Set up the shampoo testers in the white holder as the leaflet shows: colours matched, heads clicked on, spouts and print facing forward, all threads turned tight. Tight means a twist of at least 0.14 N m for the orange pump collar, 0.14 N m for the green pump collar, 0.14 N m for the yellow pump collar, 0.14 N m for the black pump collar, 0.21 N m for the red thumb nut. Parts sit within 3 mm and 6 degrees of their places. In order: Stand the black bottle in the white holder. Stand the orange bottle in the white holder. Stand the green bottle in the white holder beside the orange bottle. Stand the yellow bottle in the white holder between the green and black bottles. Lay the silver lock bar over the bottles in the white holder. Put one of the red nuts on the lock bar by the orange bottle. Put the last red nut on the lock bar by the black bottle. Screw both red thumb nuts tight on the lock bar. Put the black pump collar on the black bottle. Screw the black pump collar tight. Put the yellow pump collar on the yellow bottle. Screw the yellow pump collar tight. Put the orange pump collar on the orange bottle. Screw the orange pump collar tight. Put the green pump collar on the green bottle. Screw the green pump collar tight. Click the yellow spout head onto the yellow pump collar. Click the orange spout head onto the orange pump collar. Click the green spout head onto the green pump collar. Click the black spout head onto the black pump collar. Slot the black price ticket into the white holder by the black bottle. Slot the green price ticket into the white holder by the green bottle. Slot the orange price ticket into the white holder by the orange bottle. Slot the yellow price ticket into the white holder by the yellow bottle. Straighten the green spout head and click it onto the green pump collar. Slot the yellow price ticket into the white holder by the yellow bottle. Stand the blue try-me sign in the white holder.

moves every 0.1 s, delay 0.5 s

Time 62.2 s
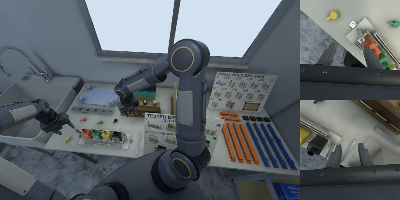C552 R475653345499600500583501556035e531543322 L378662325501600499576500565060e400552270 E475552

R556496509500491500500 L503519551501477500500
R556496506500491499500 L503519552501478500500
R556496504500491499500 L503519549500479501500
R557497502500491499500 L503516541500482501500
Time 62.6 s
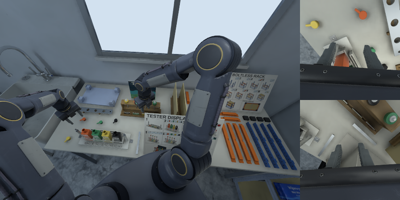C552 R497651352500600500575500566035e546541317 L380670347500600500551500586060e403566288 E475552

R555497501500492500500 L502511529501487500500
R546497499500493500500 L500505515501493500500
R532497499500495499500
R516499499500497499500
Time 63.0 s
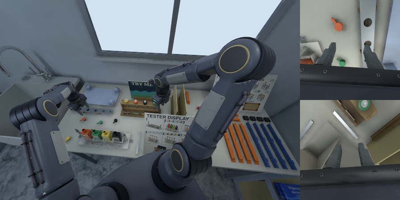C552 R521649355500600500566500575035e556538308 L381679369500600499521501598060e408587303 E475552

L499499499501500500500
hold
R500499499
hold
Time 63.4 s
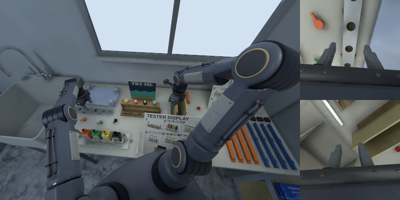C552 R540648356500600500558500581035e561537301 L382682377500600499509501600060e410601307 E475552

hold
R499499499 L500499498
R498499498 L500499497
hold
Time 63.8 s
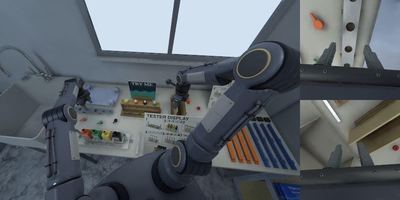C552 R541648356500600500557500582035e561537301 L382682377500600500509500600060e410601307 E475552

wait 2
L501508498
L501517498
L501525498
L500527499
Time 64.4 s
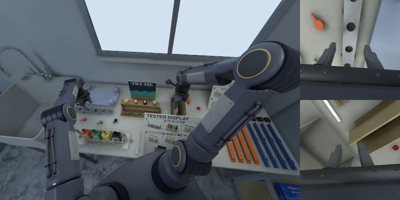C552 R541648356500600500557500582035e561537301 L382681377500600500509500600060e410600307 E475552

L500525498
L500520498
L500512499
hold
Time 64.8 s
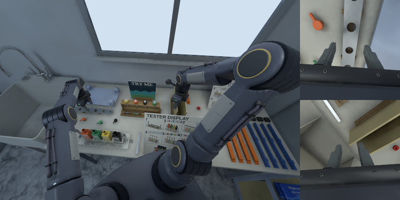C552 R541648356500600500557500582035e561537301 L382688377500600500509500600060e410604307 E475552

hold
L501499498500500500470
hold
hold
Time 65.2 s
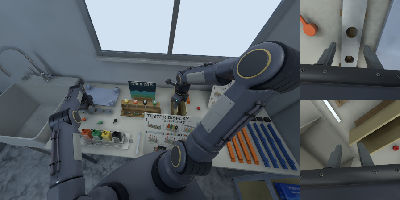C552 R541648356500600500557500582035e561537301 L382697377500600500509500600060e410612308 E475552

hold
hold
hold
hold
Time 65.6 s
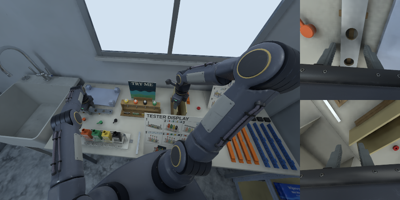C552 R541648356500600500557500582035e561537301 L382697377500600500509500600060e410612308 E475552

hold
L500492498
L502485496
L507476489
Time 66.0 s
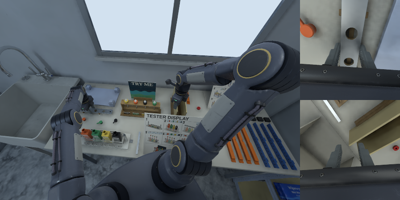C552 R541648356500600500557500582035e561537301 L382697377500600500509500600040e410612308 E475552

L513473480
L517469474
L520467470500500500500
L521464469
L522463468
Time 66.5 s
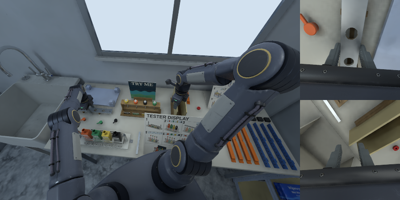C552 R541648356500600500557500582035e561537301 L384692375500600500509500600040e410603307 E475552

L522465467
L523467465
L525472464
L527477462
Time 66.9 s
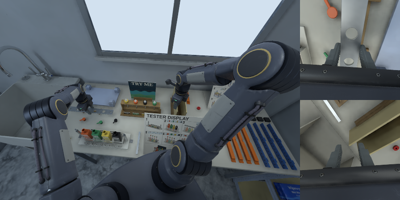C552 R541648356500600500557500582035e561537301 L392677362500600501509499600040e413577301 E475552

L528484459
L528492457
L529499457
L529503458
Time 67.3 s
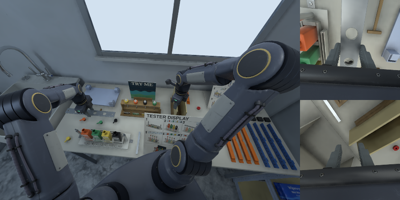C552 R541648356500600500557500582035e561537301 L403664348500600501509499600040e417558290 E475552

L526505462e507487484
L521506469e504492489
L513505480
L506503490
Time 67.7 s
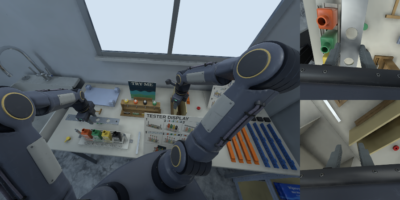C552 R541648356500600500557500582035e561537301 L413662333500600501509499600040e423547279 E475552

hold
hold
R500499499
hold
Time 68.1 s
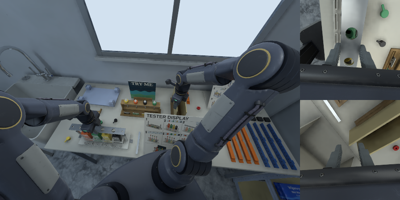C552 R541648356500600500557500582035e561537302 L422664321500600500509500600040e425542274 E475552

hold
hold
L500499500
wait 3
L499500499
L499501499
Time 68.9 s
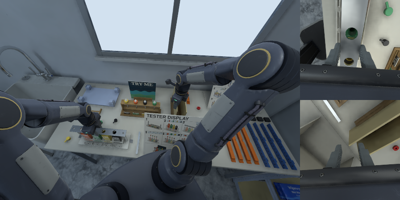C552 R541648356500600500557500582035e561537301 L422665320500600500509500600040e425543274 E475552

L500502500
L500504500
L500505500
L500505500
L500504499
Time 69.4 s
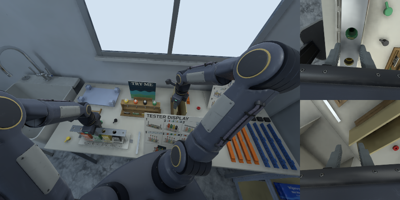C552 R541648356500600500557500582035e561537301 L422665320500600500509500600040e425543274 E475552

L500504498
L500505498
L500506499
L500506499
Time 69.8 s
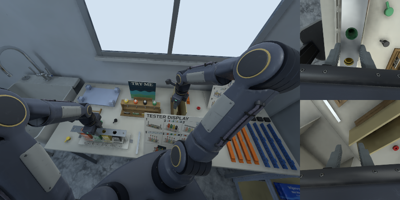C552 R541648356500600500557500582035e561537301 L422667321500600500509500600040e425544276 E475552

L500505499
L500499499
hold
hold
